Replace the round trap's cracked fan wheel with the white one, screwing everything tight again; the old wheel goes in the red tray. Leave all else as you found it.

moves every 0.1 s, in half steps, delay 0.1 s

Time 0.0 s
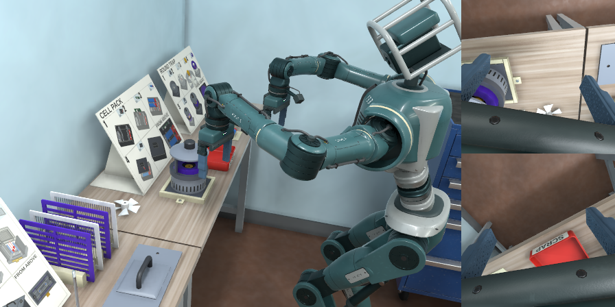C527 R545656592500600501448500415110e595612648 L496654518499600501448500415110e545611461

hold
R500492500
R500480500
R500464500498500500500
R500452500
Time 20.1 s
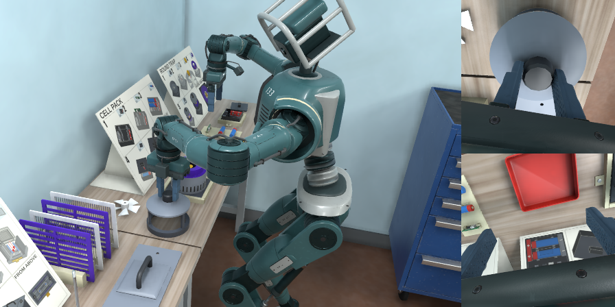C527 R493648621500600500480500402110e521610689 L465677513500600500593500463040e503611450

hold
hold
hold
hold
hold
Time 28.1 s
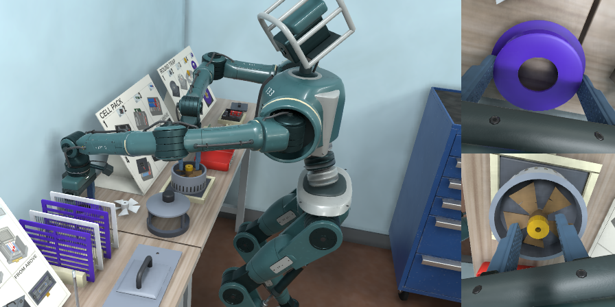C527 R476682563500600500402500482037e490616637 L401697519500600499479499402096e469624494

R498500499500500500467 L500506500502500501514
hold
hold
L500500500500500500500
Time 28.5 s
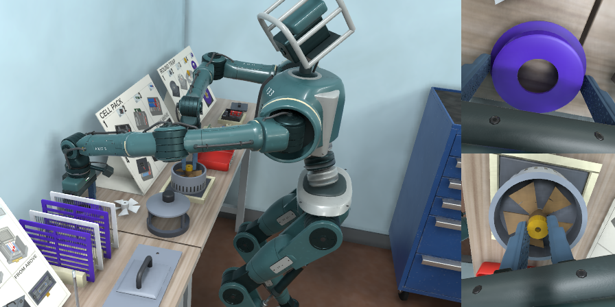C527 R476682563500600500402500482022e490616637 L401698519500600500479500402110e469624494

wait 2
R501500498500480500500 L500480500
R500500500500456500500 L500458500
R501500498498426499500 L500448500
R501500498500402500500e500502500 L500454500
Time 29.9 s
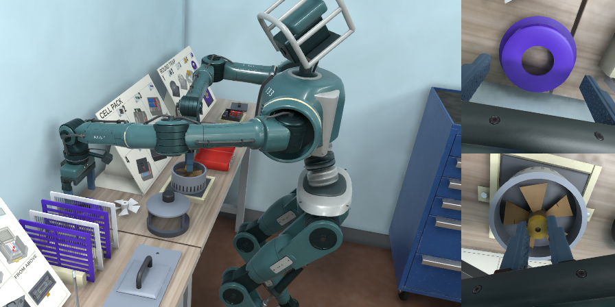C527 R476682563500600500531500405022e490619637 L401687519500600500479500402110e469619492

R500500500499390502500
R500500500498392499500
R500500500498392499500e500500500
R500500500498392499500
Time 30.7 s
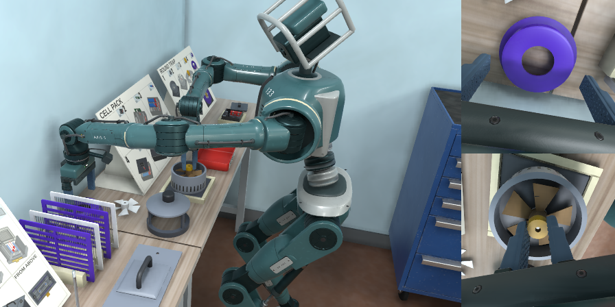C527 R476682563500600501594500535022e490620637 L401687519500600500479500402110e469619492

R498500499498390499500
R500500500500390500500
R500500500499390502500e500500500
R500500500497390501500
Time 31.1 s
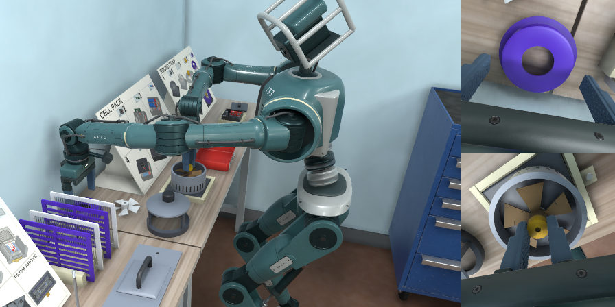C527 R476682563500600500540500592022e490621637 L401687519500600500479500402110e469619492

R500500500498392499500
R500500500498390499500e500500500
R500500500497390501500
R501500498497398501500
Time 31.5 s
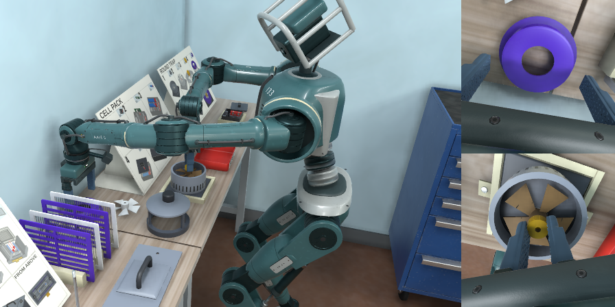C527 R476682563500600501461499592022e490621637 L401687519500600500479500402110e469619492

R501500498498436499500
R501500498498478499510
hold
hold
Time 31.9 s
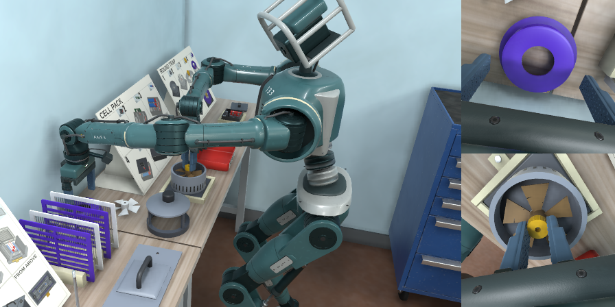C527 R476682563500600500422500563022e490621637 L401687519500600500479500402110e469619492

R499500502500500500500
R499500502500506500500
R500500500500544500500e500494500 Le500502500
R500500500501584498500
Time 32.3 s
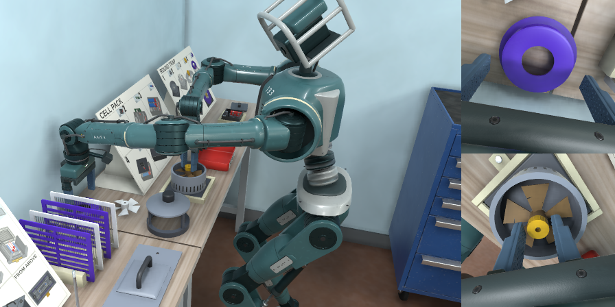C527 R476682563500600500423500564032e490621638 L401687519500600500479500402110e469619492

R500500500501602498500
R500500500500606500500
R500500500502606501500e500494496
R500500500502606501500
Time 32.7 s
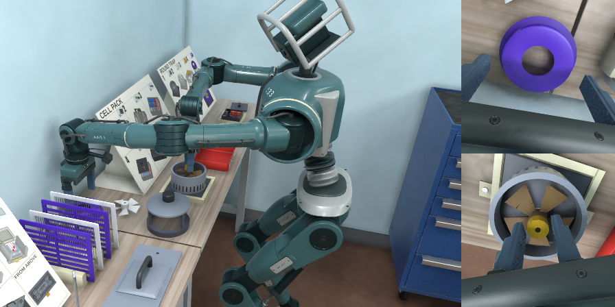C527 R476682563500600500482500598032e490621638 L401687519500600500479500402110e469619492

R500500500500606500500
R500500500500606500500e500498500
R500500500501604498500
R501500498501606498500
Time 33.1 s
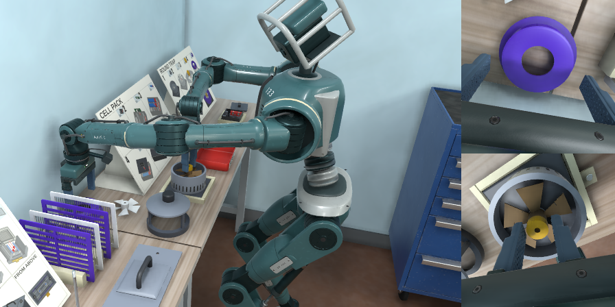C527 R476682563500600500556500583032e490620637 L401687519500600500479500402110e469619492

R500500500500608500500e500496500
R498500499500608500500
R500500500500606500500
R500500500501604498500e501494503
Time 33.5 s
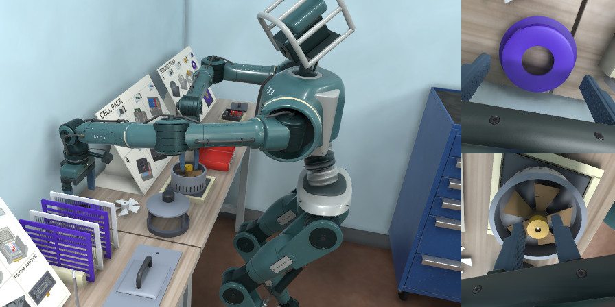C527 R476682563500600500598500518032e490620637 L401687519500600500479500402110e469618492

R500500500501604498500
R500500500501606498500
R500498500500606500500
R500500500502606501500e500494500
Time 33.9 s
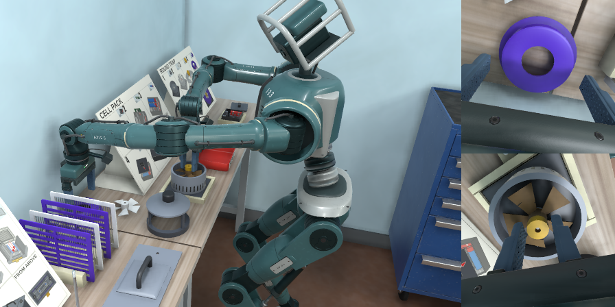C527 R476682563500600500583500444032e490619637 L401687519500600500479500402110e470619492

R500500500503606499500
R500502500501604498500
R500502500500606500500e501492503
R500500500500606500500
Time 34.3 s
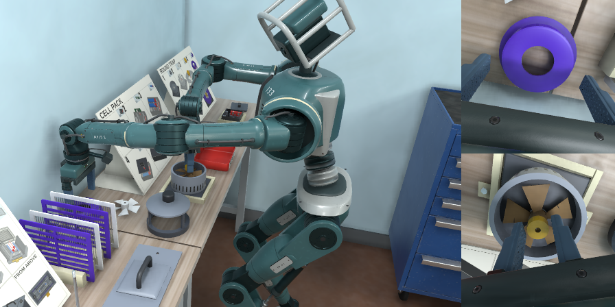C527 R476682563500600500519500402032e490619637 L401687519500600500479500402110e469619492

R500498500500606500500
R500498500500598500500
R500500500500562500500
R502500501500522500500
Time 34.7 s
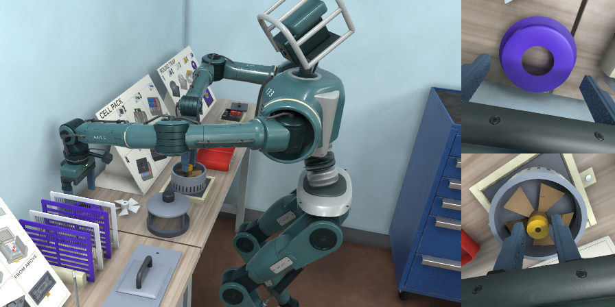C527 R476682563500600500445500416032e490618637 L401687519500600500479500402110e469619492

hold
R500500500500500500468
hold
hold
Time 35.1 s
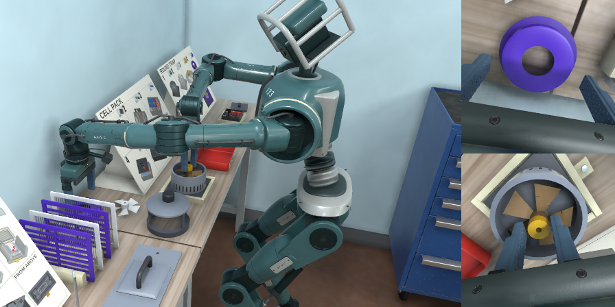C527 R476682563500600500437500422026e490618637 L401687519500600500479500402110e469619492

hold
hold
hold
R500500500500454500500
R500500500500408500500e500500500
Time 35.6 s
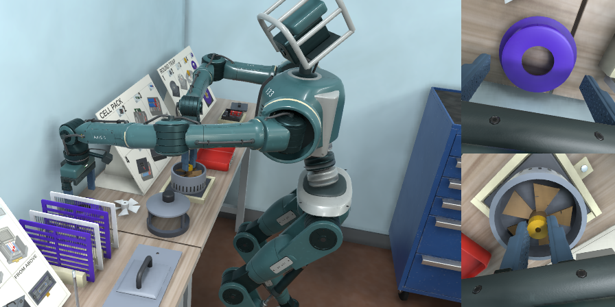C527 R476682563500600500440500420022e490618637 L401687519500600500479500402110e469619492

R500500500500390500500
R500500500500388500500
R500500500500386500500e500500500
R500500500498386499500
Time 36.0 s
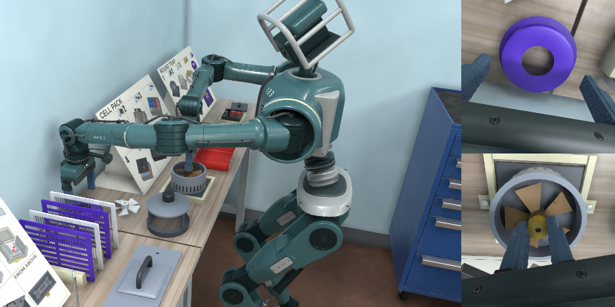C527 R476682563500600500517500401022e490619637 L401687519500600500479500402110e469619492

R500500500498388499500
R500500500498388499500
R500500500497388501500e500498500
R500500500497388501500
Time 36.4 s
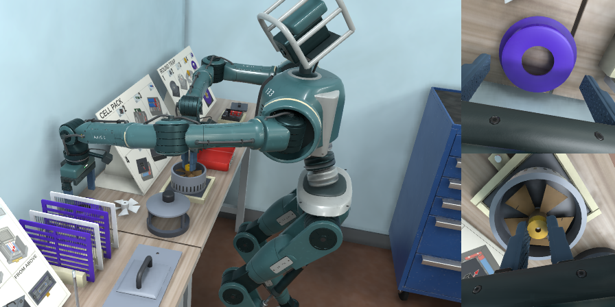C527 R476682563500600500584500446022e490619637 L401687519500600500479500402110e469619492

R500500500498388499500
R500500500500386500500
R500500500499388502500e500500500
R500500500498388499500
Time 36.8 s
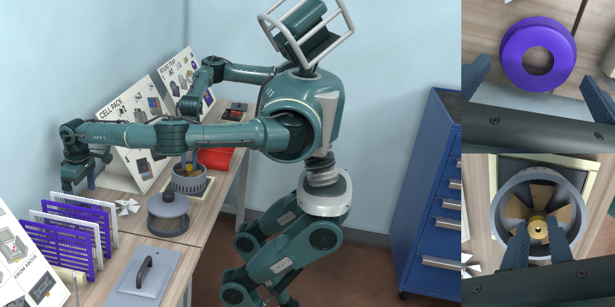C527 R476682563500600501596500526022e490620637 L401687519500600500479500402110e469619492

R500500500498386499500
R500500500497386501500e500500500
R500500500497386501500
R501500498499388502500
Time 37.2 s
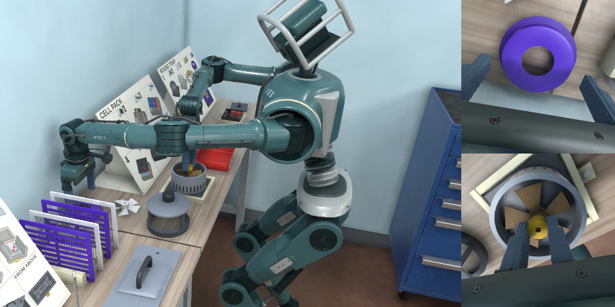C527 R476682563500600500545500589022e490620637 L401687519500600500479500402110e470619492

R498500499497388501500
R498500499498390499500e500500504
R500500500497386501500
R501500498497386501500
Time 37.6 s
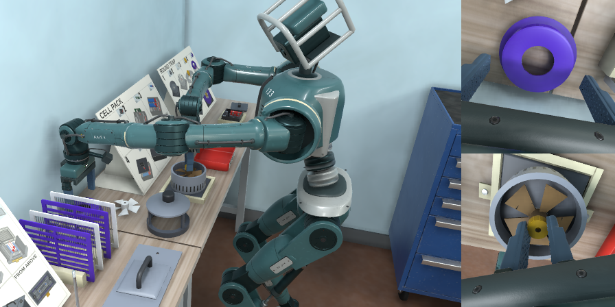C527 R476682563500600501464500593022e490621637 L401687519500600500479500402110e470619492

R500500500498388499500
R500500500498396499500e500500500
R500502500500434500500
R500502500500474500510
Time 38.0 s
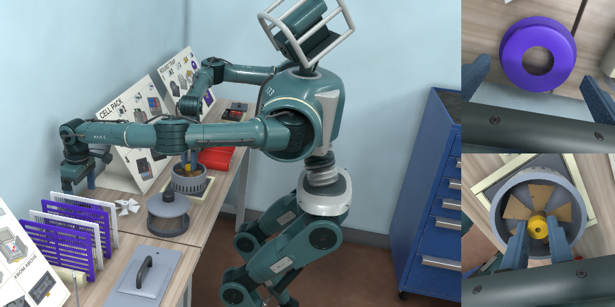C527 R476682563500600500409500542022e490621637 L401687519500600500479500402110e469619492

hold
hold
R500500500
R500498500500508500500
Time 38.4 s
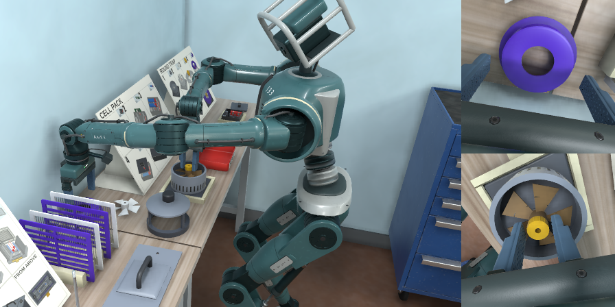C527 R476682563500600500407500537032e490621637 L401687519500600500479500402110e469619492

R500500500500544500500
R500500500500584500500
R500500500500602500500e502494501
R500500500500604500500
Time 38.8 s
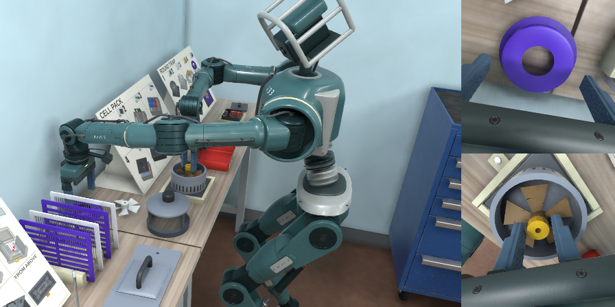C527 R476682563500600500430500572032e490621637 L401687519500600500479500402110e469619492

R500500500500606500500
R500500500500606500500
R500500500501606498500e501494498 Le500500500
R500500500501606498500
